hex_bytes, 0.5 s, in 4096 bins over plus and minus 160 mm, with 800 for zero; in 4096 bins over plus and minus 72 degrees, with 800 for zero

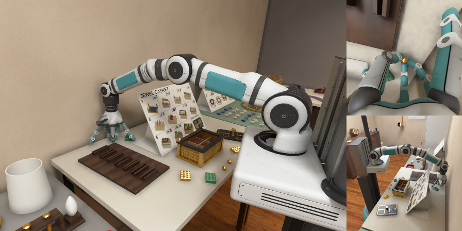R -280 502 980, 0 100 0, -29 0 96, 13, tips 0 -13 146, 103 -33 137, 9 12 146, -9 12 147, -99 -32 141. Base. Camera 518, 2 35 94, 100 -5 0

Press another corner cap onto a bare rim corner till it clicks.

7DB7D2627800800800FFA80080080078182784780080080080080080081080C812800800800
